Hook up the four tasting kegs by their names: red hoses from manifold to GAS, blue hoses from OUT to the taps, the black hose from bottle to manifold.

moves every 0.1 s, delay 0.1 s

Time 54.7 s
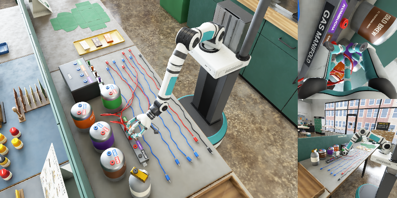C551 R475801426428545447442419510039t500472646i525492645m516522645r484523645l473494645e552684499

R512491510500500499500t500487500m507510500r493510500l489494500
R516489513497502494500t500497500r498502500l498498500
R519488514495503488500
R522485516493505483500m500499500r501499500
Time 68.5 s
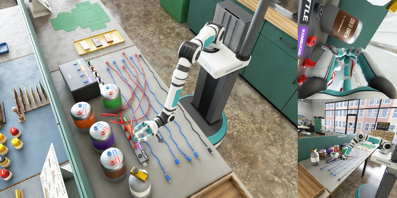C551 R482791412423500436470412536007t500489646i505498644m508507645r492509645l488498644e555699490

hold
hold
hold
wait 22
R501504500
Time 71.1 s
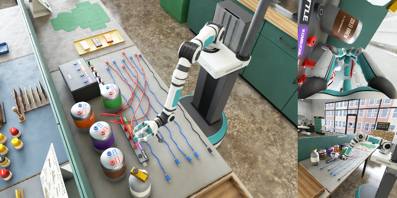C551 R482791412423500436470412536007t500489646i506498644m508507645r492509645l488498644e555699490

R501509498
R501510499
R501506500
R501505502
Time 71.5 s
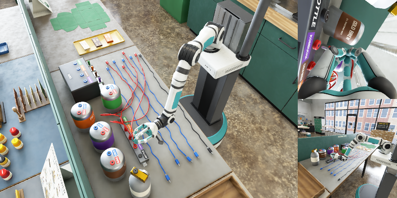C551 R483795411423500436470412536007t500489646i506498644m508507645r492509645l488498644e555703490

R500506502
R500507503
R500507503
R500506504
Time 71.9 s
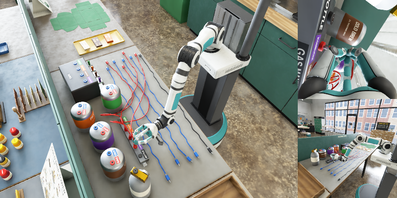C551 R483798412423500436470412536007t500489645i506498644m508508645r492509645l488498644e555705489

hold
Rt500518488
Ri478507482
hold
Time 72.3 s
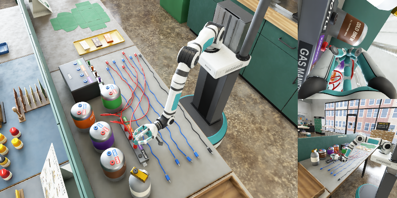C551 R482799412423500436470412536007t500490645i506498644m508508646r492509645l488498644e555707489

hold
hold
R501505501506499495500l523505484
R501510500512499489500
R501513501514500486500
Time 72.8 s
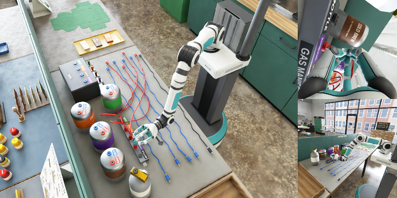C551 R482799411424507435466411531007t500490645i506499644m508508646r492510645l488499644e555705489

R502517502515500486500t500517489i478506483r516479482
R502520503515499486500t500516489l521502485
R502520502513499487500t500515490i479505484m483479482r515479483l521502486
R502522503512500488500t500513491i480504485m483479482r514479483l520500487
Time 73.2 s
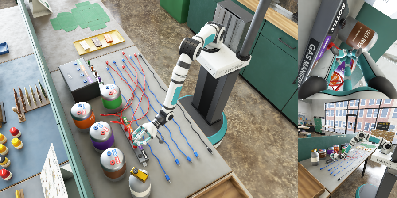C551 R482802411428531438451414515007t500493644i506501644m509510646r493511646l489502643e556695491

R503524503510499490500m483479483r514479484l519499489
R504525505507499492500t500511492i481503486m484480483
R505524506i481502487r513479485
R503516505503500496500t500510493l518496490
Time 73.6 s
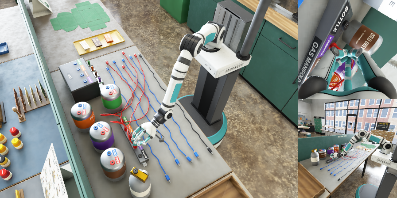C551 R482802410431542441444418507008t500494644i506502643m509511647r494514646l489505643e556691493

R501509504i482502488m484479483
R501508503m484480484
R501508503
hold
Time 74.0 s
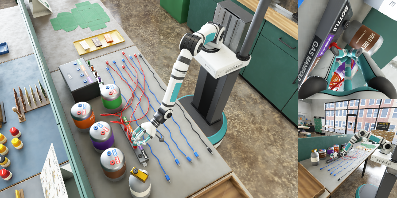C551 R482802411431544442443418506008t500493644i506501644m509511647r493513646l489504643e556689493

Rt500498501i500497501m496496498r500496499l501492502
R502508503t500501499i496498498m494493495r503493496l504495499
R502503503t500492501i506495501m499500497r498500498l496493501
R501498503t500478502i523490503m509514499r489512500l481488503
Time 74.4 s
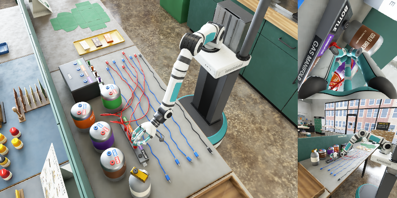C551 R483802411431544442442419506011t500490645i506500644m509511647r492514646l488504644e556689493

R501496502t500469502i535487503m516524500r482521501l471484503
R502496502t500472501i532489502m517525500r482523501l471484502
R506493507t500480499m512516500r485520500l481490500
R512493513501500500500t500492499m505507500r490515499l492496500
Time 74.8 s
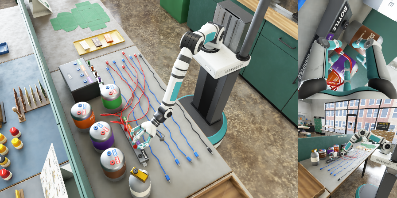C551 R483801411432546442441419505063t500460647i537488647m523532647r477531647l462489646e557687494

R518492521506496499500t500497500r493511499
R522490528512492498500r498503500
R521486540516490497500r503497500
R517483551519489497500r504494501
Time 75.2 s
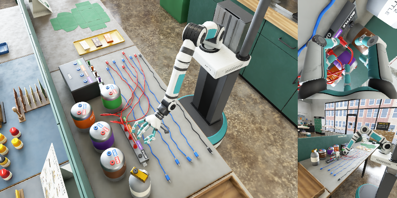C551 R492797421438554443440421491079t500455646i543486646m527536647r469542646l457486646e559677498

R509481558520489497500r504495501
R500481560519490497500
R492482559517491498500
R487483559516492499500
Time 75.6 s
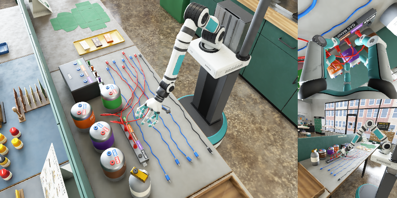C551 R494790446448571452441430460075t500455646i543486646m526536647r473537647l457486646e561659513

R483485559516493499500
R481486558516493499500
R478487558516493499500
R476488558516493498500
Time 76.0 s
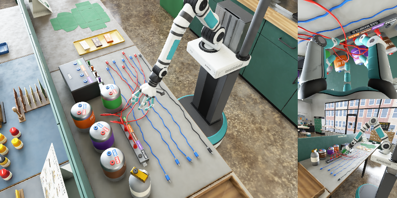C551 R487784471454581464446443438074t500455646i543486646m526536647r474537647l457486646e561649528

R475490558515493498500
R473491559514493497500
R471492559514493496500
R471493558513492496500
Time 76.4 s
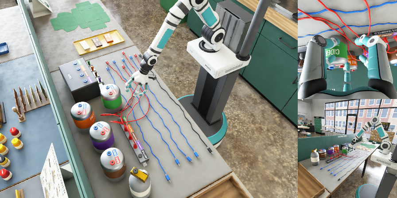C551 R477780496461589479452460422074t500455646i543486646m526536647r474537647l457486646e560646539

R471494557512492496500
R471496557511492495500
R470498556511491494500
R470498555510491494500
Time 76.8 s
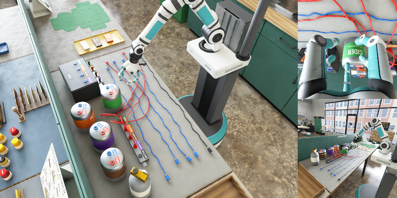C551 R464778521470595490461478411074t500455646i543486646m526536647r474537647l457486646e554647547

R470500555508491493500
R470502554507490493500
R470504554506489493500
R470505553505489494500
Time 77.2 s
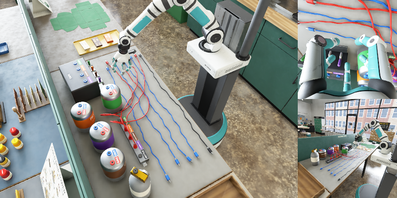C551 R451779545481598497474492404074t500455646i543486646m526536647r474537647l457486646e544653555

R470508553504488494500
R470510552503487494500
R471514551503487494500
R471517550502487495500
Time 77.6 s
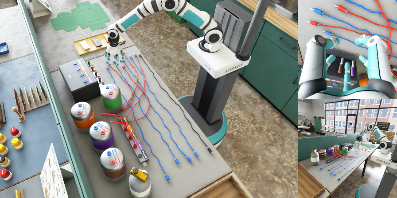C551 R437783569492600500493499400074t500455646i543486646m526536647r474537647l457486646e532666564

R473521546501487496500
R476524542501487496500
R482526531501489497500
R488525520500493499500
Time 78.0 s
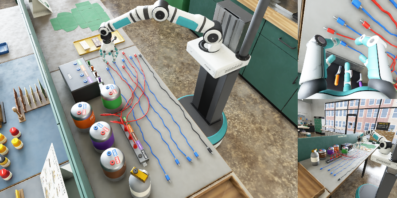C551 R426794589500600500513500401074t500455646i543486646m526536647r474537647l457486646e521689574

R494518510500496501500
R498510504
R500504500
hold
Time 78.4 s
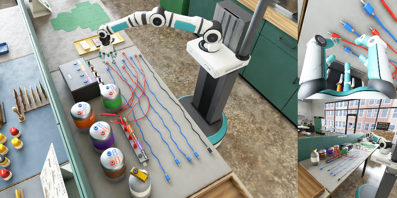C551 R424801593500600500518500402074t500455646i543486646m526536647r474537647l457486646e517701577

hold
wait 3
R502498498
hold
hold
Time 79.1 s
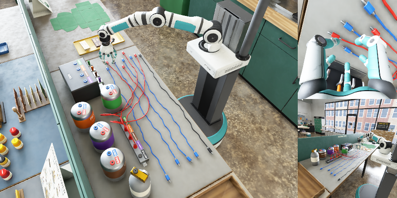C551 R423802592500600500518500402074t500455646i543486646m526536647r474537647l457486646e517701577

hold
R503508502500497500500t500502500i498501500m498498500r502497500l502501500
R505518504500494500500t500506500i495502500m496495500r504495500l506502500
R505523505500493500500t500509500i491503500m494492500r506492500l509503500
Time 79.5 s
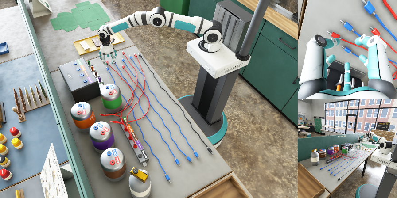C551 R424803593500600500520500402073t500455646i543486646m526536647r474536647l457486646e517702577

R504523505500493500500t500511500i489503500m494491500r506491500l511503500
R503521504500495500500t500505499i493502498m495493498r505493498l507502498
R503519502500497500500t500500501i500500501m500499500r501499500l501500500
R503515501500498500500t500501500i499500500m499499500r501499500l501500500
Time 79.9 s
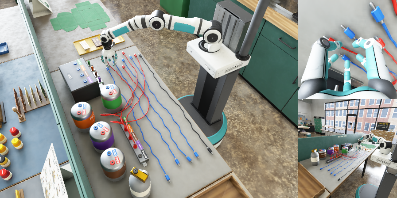C551 R425813595500600500529500404052t500466646i533489646m520527647r480527647l467489646e516708578

R502511501t500502500i498501500m498498500r502497500l502501500
R501509500t500512495i485505494m490487494r509487494l515505494
R501507500t500519492i476508489m484478487r516478487l525508488
R501502500t500519492i476508488m485479487r515479487l525508488
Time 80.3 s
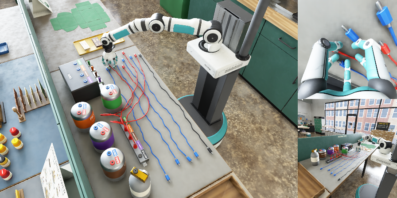C551 R425819595501600500531500405044t500468646i528491645m517524645r483523645l471491645e516713578

Rt500493504i510497505m507509505r493509505l491497505
Rt500485506i518494509m512518509r487518509l482494509
Rt500483507m514521510r485522510l478492509
Rt500487505m506509504r493511504l489496504
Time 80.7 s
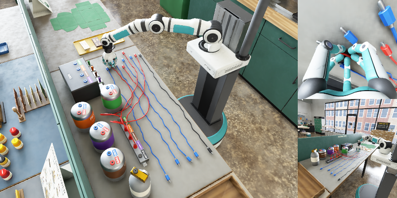C551 R425820595500600500531500405031t500476644i521493643m514519644r486518644l478493644e516714579

Rt500492503m503505502r496506502l493498502
hold
hold
Rl498499501
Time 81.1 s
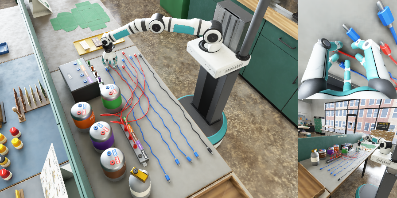C551 R425819595500600500531500405051t500466647i530490646m520527647r480528647l468490647e516713578

Rt500496501r499501501l499500501
R500503502t500504500i497501500m498497500r502497500l503501500
R497503505t500509500i494502501m495494500r504494500l507502500
R497504506t500513499i491503500m493490499r506490499l510503499
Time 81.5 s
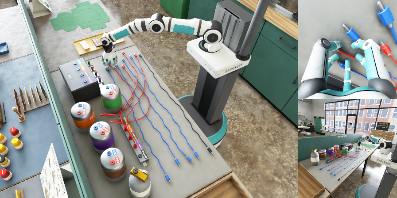C551 R425819595500600500531500405052t500466648i529491646m520527647r481528647l468490647e516714579

Rt500513499i489503500m492489499r507489499l512503499
R502503501t500512500i489503500m492489500r507489500l512504500
Rt500512500i488503500m493490500r507490500l511504500
Rt500505500i495501500m497496500r506492500l510503500
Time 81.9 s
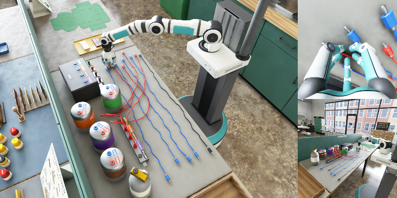C551 R424819597500600500531500405025t500481647i519494647m512517647r488517647l480493647e516717579

Rt500505499i494502499m496495499r504495499l506502499
Rt500507497i494502497m494493496r505493496l508502496
Rt500515492i484505490m487484489r510485489l518506489
Rt500522486i476508482m481477480r516477480l528509480
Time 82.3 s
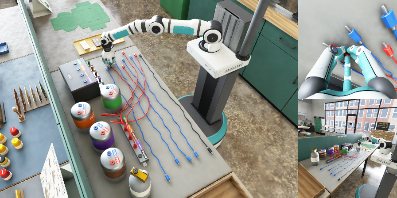C551 R423819597500600500531500405016t500484648i511496646m511513648r491513648l483494648e516717579

Rm482477480r516477480l528509480
Ri483505487m483480482r515478482l525508482
Rt500519488i481506486m482480481r516477481l527509481
Rt500519487i481506485m482479480r516476480l527509480
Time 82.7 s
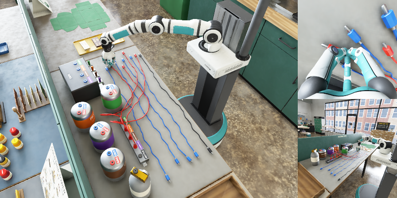C551 R424819597500600500531500405009t500489646i505499642m509508646r492512646l486495646e516717579

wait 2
Rr516477480
R502499500t500519488m482480481l527509481
R502494500
R502484498t500516490i484505489m484482484r514480484l524508484
R503473496t500510494i492502495m489489491r509486491l516505491
R504466493501505503500t500508496i495501497m491492493r507489493l512504493
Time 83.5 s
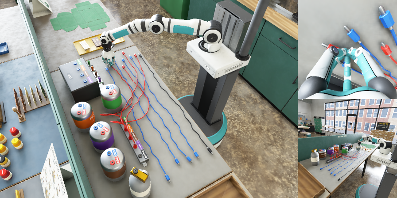C551 R424817597501600500531500405009t500489646i505499642m509508646r492512646l486495646e516714579

R505463489501512507500m491492494
R507461484500518510500t500507496i496501498l512504494
R510461479499521512500m492493494r507490494
R512461475498521514500i497501498l511503494
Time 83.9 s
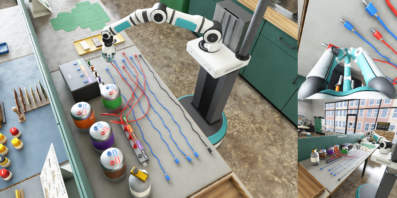C551 R425801592491600501515503401009t500489646i504498643m509508646r492512647l485495647e520691576

R514462471497520515500t500507496m492494494r506491494
R515465468495520516500i498501499m493494495
R516468465493520516500
R516470464491519516500
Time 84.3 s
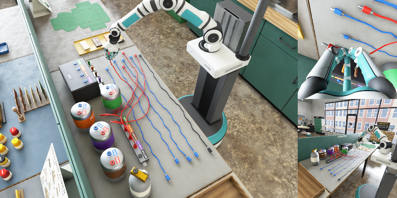C551 R430785580469595503483498402009t500489647i505498643m509508646r492512647l485495647e532666570

R516472463489517517500
R515476464488515516500
R513480468488513514500m493495495l510503494
R511483471488511512500
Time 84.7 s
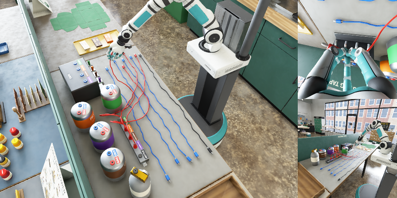C551 R436772564446584500461475411009t500489647i505498643m509508646r492512647l485495647e545652563

R511483468486510512500t500506497r506492495l510503495
R513482462483510514500
R515481459480509514500t500507496m492494495r506491494
R515482458478508514500t500501500i506498504m497501501r500499500l501500500
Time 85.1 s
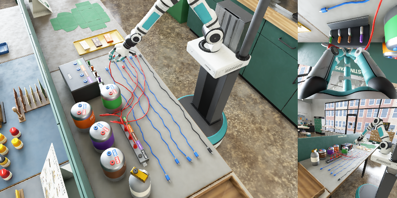C551 R440765549430571494454449427009t500489647i505498643m509508646r492512647l485495647e554646558

R513484459477507513500t500504498i502500501m495498498r504495497l506502497
R512487460476505511500t500509495i495502497m491492493r509489492l514504492
R510488460475504510500r509489493l514504493
R509489460475503509500m490491492r509489492l514504492
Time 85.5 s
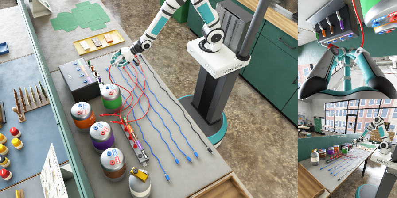C551 R445757530417552481460420455010t500488647i505498643m510509647r491511647l484495647e558643554

R509491461474501508500t500511493i492502495m488488490r510486490l517505490
R507492461473499507500t500512493i492502495
R505495462473498506500l517505490
R502497462474498505500t500513493i491503494m487487489r511484488l518505489
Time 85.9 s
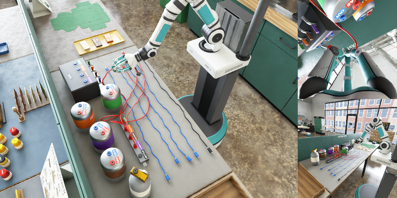C551 R449752509411529465471404496009t500489646i504499642m510508646r492512647l485496647e553647546

R498501464474497505500
R494505466474496504500t500511494i493502495m488489491r510486490l516505491
R491508472478496503500t500511493i492502494m488488490r510485489l517505490
R489509480484497503500
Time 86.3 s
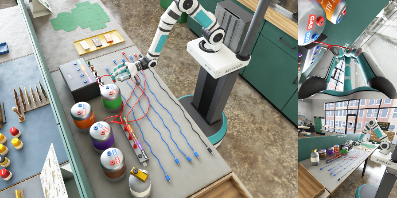C551 R448753495411510455476407528009t500490646i504499642m509509646r492512647l485496647e546655540

R490509488491499502500t500511494i492502495r510486490l516505491
R492507493i493502496m489489491
R496503497t500510495i494502497m490490492r509487491l514504492
Rt500506497i499500500m493495496r506492495l510503495
